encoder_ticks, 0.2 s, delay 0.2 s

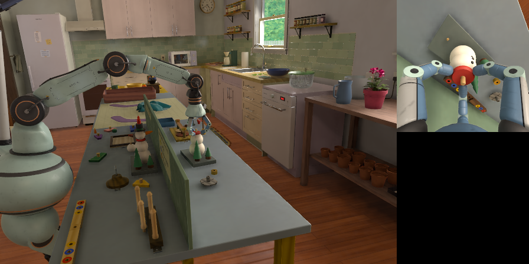R joints 30 54 52 4 67 74, 568 -330 125, 0 0 -100, -26 -97 0, 40, tips 0 -28 133, 24 15 132, -24 14 132. Torso joints 279. Base. Camera -411 -1267 554, 69 66 -30, 68 -74 -5
2384,2662,2641,2093,2815,2894,40,0,-28,133,24,15,132,-24,14,132,279,0,0,2048

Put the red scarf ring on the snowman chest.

2384,2663,2642,2093,2814,2894,54,0,-35,136,31,18,136,-30,18,136,279,0,0,2048
